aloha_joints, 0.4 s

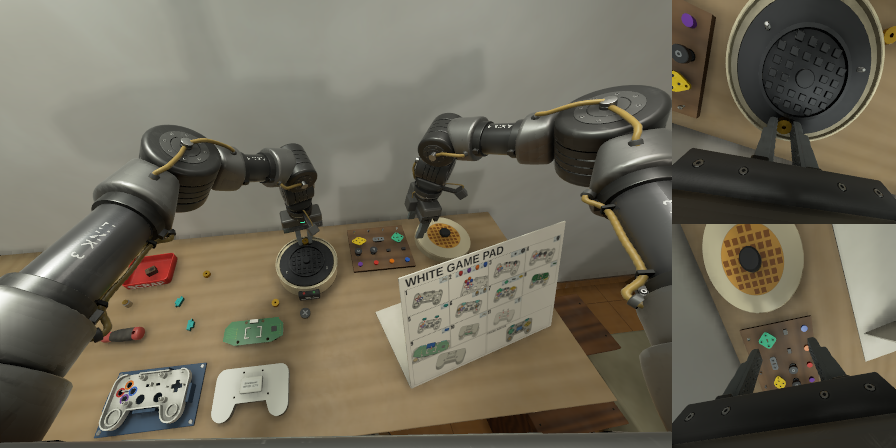R joints 98 19 -123 74 -63 14 49, 637 -258 133, 0 0 -100, -99 -11 0, 64. L joints 89 0 -125 58 -58 17 -12, 635 73 76, -1 0 -100, -26 97 1, 19. Torso joints 803. Base. Camera 157 -28 700, 65 1 -76, -1 -100 -2
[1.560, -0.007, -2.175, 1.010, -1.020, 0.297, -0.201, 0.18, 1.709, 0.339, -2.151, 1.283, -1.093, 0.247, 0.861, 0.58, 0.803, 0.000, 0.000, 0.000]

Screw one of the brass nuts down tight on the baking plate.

[1.569, -0.007, -2.191, 1.022, -1.006, 0.302, -1.122, 0.00, 1.710, 0.340, -2.151, 1.285, -1.095, 0.247, 0.862, 0.58, 0.803, 0.000, 0.000, 0.000]
